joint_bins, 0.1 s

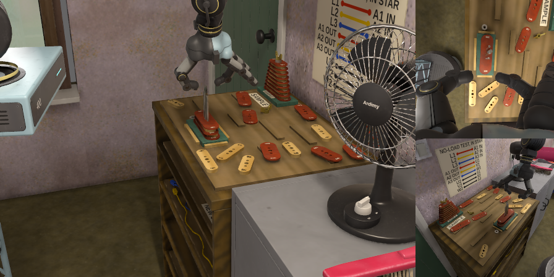R joints -19 30 6 125 45 25 -31, 527 306 178, -3 36 -93, 97 22 5, 44, tips 0 -35 158, 30 125 157, 0 32 160, -30 124 157. Torso joints 645. Camera 443 -1026 642, 6 90 -42, 100 -7 -1

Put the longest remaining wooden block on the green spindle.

126 130 124 132 124 119 129 63 128 128 128 128 128 128 128 128 128 128 128 128 128
